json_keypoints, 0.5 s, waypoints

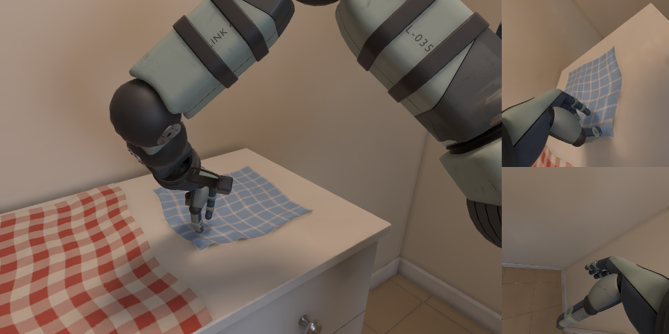R 560 49 1210, 0 0 -100, 100 0 0, 81, tips 13 -10 103, 18 89 104, 3 90 105, -11 90 102. L 254 575 990, 0 1 -100, -99 11 0, 15, tips 13 -20 104, 13 -59 106, 6 -37 62, -9 -34 55. Camera -224 427 1317, 90 13 -42, 15 -99 1
{"right": {"points": [560.0, 49.7, 1330.5, 509.5, 49.4, 1210.6, 610.1, 49.4, 1210.4], "thumb": [12.5, -10.3, 103.3], "index": [17.8, 89.0, 104.3], "middle": [3.3, 89.6, 105.3], "ring": [-10.6, 89.9, 102.2]}, "left": {"points": [253.2, 574.1, 1110.3, 236.3, 576.7, 990.3, 271.2, 572.9, 990.4], "thumb": [12.8, -20.1, 104.2], "index": [13.0, -58.7, 105.5], "middle": [5.7, -36.9, 61.7], "ring": [-8.7, -34.2, 55.0]}}

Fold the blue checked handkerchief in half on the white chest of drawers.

{"right": {"points": [559.9, 50.0, 1330.6, 509.5, 49.7, 1210.7, 610.1, 49.8, 1210.6]}, "left": {"points": [251.8, 573.1, 1083.2, 234.7, 575.7, 963.2, 269.9, 571.8, 963.3], "thumb": [13.0, -20.2, 104.2], "index": [12.8, -59.4, 105.6], "middle": [5.7, -36.9, 61.8], "ring": [-8.7, -34.2, 55.1]}}
